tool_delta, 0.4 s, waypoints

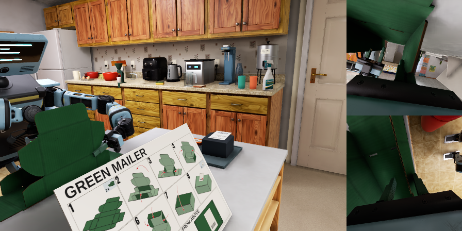R -520 412 863, 13 99 -9, -83 16 53, 45. L -341 391 922, -50 26 -82, 85 1 -52, 3. Base. Camera 469, -1 25 97, 100 3 0

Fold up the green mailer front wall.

R500473529512500500499 L500497503503500499497 B500500500
